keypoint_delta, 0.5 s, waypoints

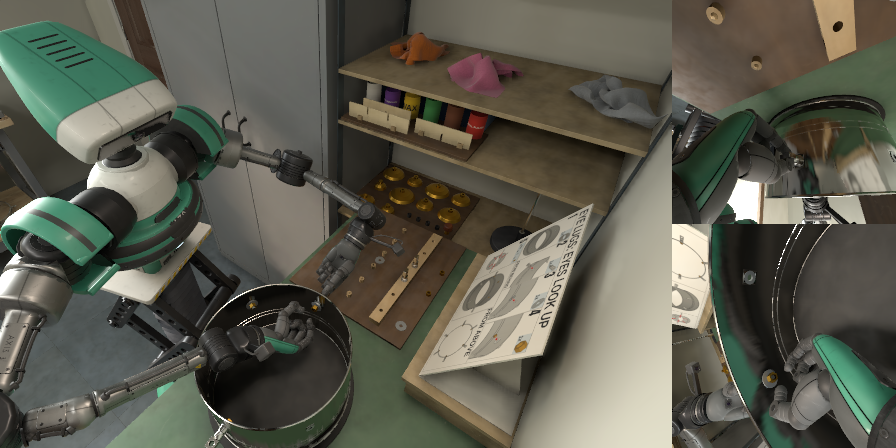R -65 720 481, 49 1 87, 46 85 -27, 11, tips 18 28 107, 17 66 108, 6 43 74, -10 40 66, -21 39 60. L -23 718 536, -51 0 -86, 28 -95 -16, 0, tips 14 -39 125, 16 -55 125, 7 -44 65, -10 -42 58, -22 -41 53. Base. Camera 833, 0 68 73, 100 0 0

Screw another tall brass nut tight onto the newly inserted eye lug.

R505498503516500491488500507t500500500i500500500m500500500r500500500l500500500 L500500500502496499499504501t501494498i501508497m500500500r500500500l500500500 B500500500
